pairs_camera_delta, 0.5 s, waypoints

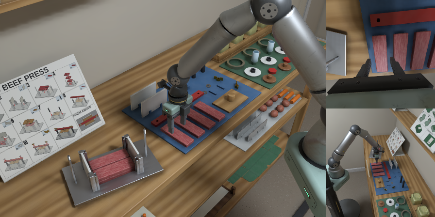R 52 64 1229, 1 78 63, 70 -45 55, 55. Base. Camera 892, -1 -78 -63

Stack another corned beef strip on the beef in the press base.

position x=+0 y=+30 z=+28 rotation rx=+0.0 ry=+0.1 rz=-0.1 | base forward=+0 left=+0 turn_left=+0.0
